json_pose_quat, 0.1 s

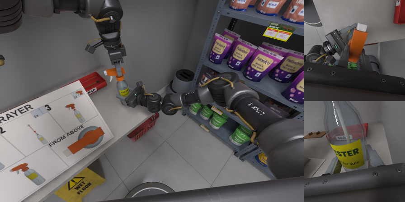R 626 111 75, 57 80 -17, 81 -58 0, 57. L 618 97 226, 0 0 -100, 97 26 0, 23. Base. Camera 126 -8 591, 63 -6 -77, -10 -100 0
{"right": {"position": [0.626, 0.111, 0.075], "rotation": [0.293, -0.680, -0.352, -0.573], "gripper": 0.057}, "left": {"position": [0.618, 0.097, 0.226], "rotation": [0.002, -0.609, -0.793, 0.000], "gripper": 0.023}, "base": [0.000, 0.000, 0.000]}

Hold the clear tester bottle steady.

{"right": {"rotation": [0.294, -0.680, -0.352, -0.572], "gripper": 0.046}, "left": {"position": [0.617, 0.097, 0.225], "rotation": [0.000, -0.793, -0.609, 0.003], "gripper": 0.013}, "base": [0.000, 0.000, -0.001]}
